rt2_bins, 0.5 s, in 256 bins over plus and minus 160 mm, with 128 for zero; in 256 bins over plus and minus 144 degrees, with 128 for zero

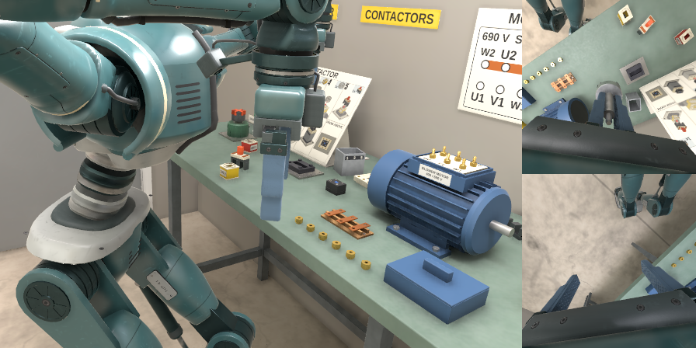R 301 -311 1066, 0 0 -100, 0 100 0, 110. L 334 345 1093, 1 1 -100, 4 100 1, 15. Base. Camera 329 -789 1264, -9 93 -36, 99 12 5

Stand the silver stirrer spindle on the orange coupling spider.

0 128 128 128 128 128 128 0 128 128 128 128 128 128 227 89 147 137
